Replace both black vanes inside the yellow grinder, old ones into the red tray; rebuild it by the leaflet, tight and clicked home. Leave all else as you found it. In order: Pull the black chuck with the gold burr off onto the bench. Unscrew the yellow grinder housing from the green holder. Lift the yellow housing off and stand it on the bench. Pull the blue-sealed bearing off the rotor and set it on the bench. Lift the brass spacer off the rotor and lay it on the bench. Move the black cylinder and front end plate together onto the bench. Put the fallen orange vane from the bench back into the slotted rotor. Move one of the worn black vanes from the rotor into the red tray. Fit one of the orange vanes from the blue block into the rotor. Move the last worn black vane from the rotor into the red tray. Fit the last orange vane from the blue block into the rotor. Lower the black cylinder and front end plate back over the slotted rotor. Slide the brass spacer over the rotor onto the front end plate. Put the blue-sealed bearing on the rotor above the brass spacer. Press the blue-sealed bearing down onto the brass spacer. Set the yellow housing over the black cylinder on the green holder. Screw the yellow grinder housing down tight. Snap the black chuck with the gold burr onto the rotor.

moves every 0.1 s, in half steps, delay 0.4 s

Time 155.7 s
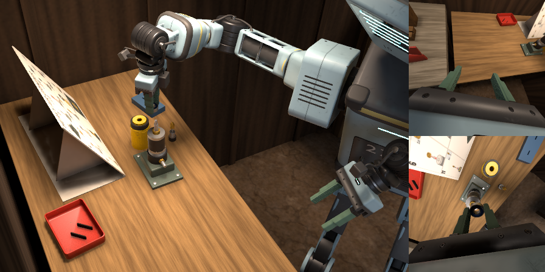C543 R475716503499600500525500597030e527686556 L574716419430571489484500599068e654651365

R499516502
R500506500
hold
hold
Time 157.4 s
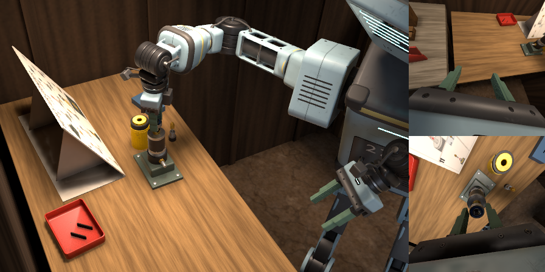C543 R477726500500600500518500598038e528687557 L574716419430571489484500599068e654651365

R500500500500500500477
hold
hold
hold
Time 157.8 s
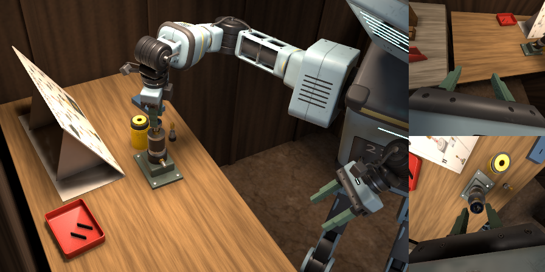C543 R477722500500600500518500598038e527686556 L574716419430571489484500599068e654651365

R500502500
R500512500
R500522500e503494503
R499526502
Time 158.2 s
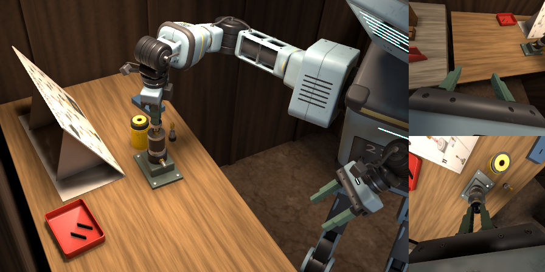C543 R477722500500600500518500598015e527686556 L574716419430571489484500599068e654651365

R499534502
R499538502
R499536502
R499528502
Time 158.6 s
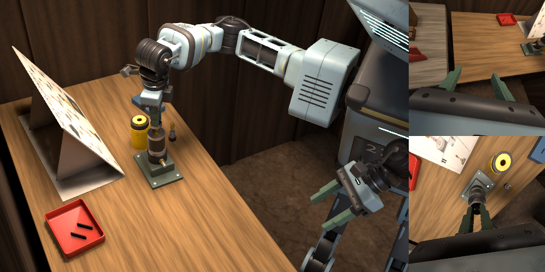C543 R477724500500600500518500598015e527686556 L575716419430570489484500599068e654651365

hold
hold
R499510502
R499492502
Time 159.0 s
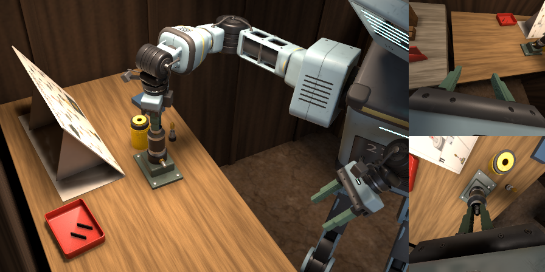C543 R477728500499600500518500598015e528686557 L575716419430570489484500599068e654651365

R499468502
R499448502500498500540
R495454513500498500540
R485472528500498500540
R473494548500496500540
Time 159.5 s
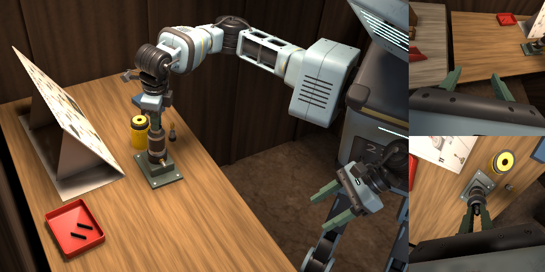C543 R477728500500600500518500598015e528686557 L574716419430571489484500599068e654651365

R465512564500494500535
R462530571
R463542569500496500500e516498515
R464550561500496500500
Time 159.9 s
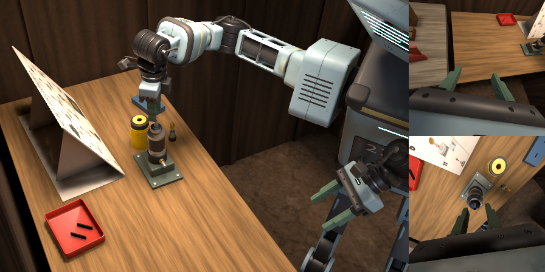C543 R475719503500600500517500599044e527686556 L574716419430571489484500599068e654651365

R470554551500496500500
R479558537500496500500
R486560525
R493552512
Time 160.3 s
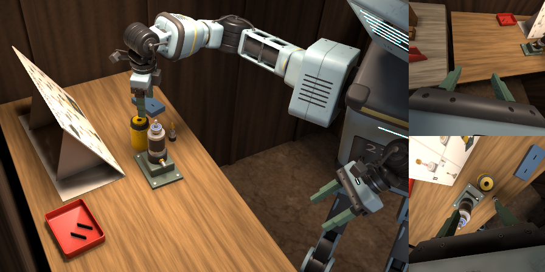C543 R467724517500600500513500599079e530687559 L574716419430571489484500599068e654651365

R496540505
R499522502
hold
hold
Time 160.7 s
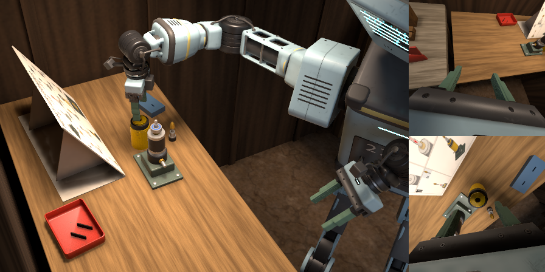C543 R462736526501600500510500599079e531688560 L574716419430571489484500599068e654651365

hold
R499522497
R499544497
R498550499
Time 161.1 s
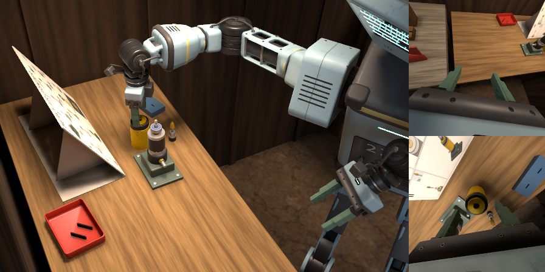C543 R462742527500600500510500599079e532689560 L574716419430571489484500599068e654651365

R498544499
R498530499
R500516500499498502460
R500506500500498500460
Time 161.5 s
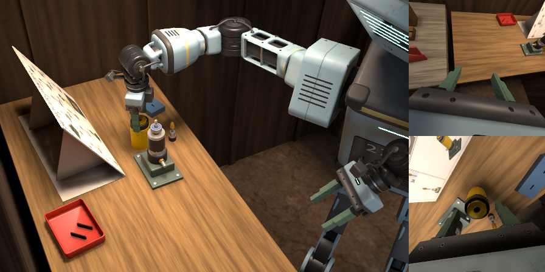C543 R462748526500600500511500599079e532689560 L574716419430571489484500599068e654651365

R500500500500500500460
R501500498500500500490
R500496500500500500490
R500478500500500500490
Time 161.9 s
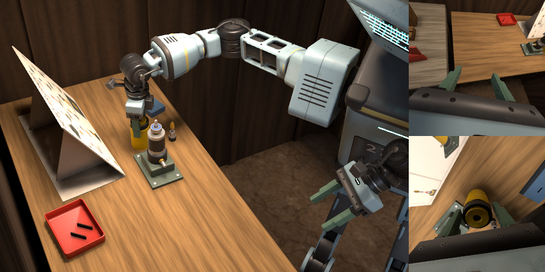C543 R462754526500600500510500600062e531690559 L574716419430571489484500599068e654651365

R501454498500498500500
R504424495500494500500
R505400493500488500500
R508394490500486500500
R510400485500484500500
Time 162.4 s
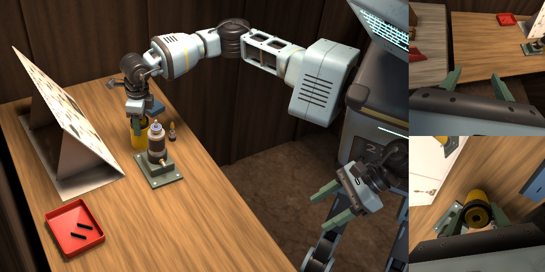C543 R462752526500600500510500600059e531690559 L574716419430571489484500599068e654651365

R512404479500480500500
R514408475500478500500
R519414469500474500500
R522422459500468500500
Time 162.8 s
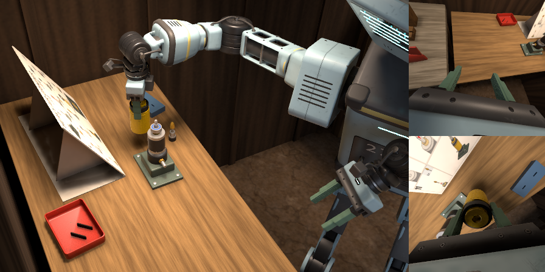C543 R463733525500600500503500600059e531688560 L574716419430571489484500599068e654651365

R527436452500464500500
R529446447500462500500
R532462446500458500500
R532480446500456500500
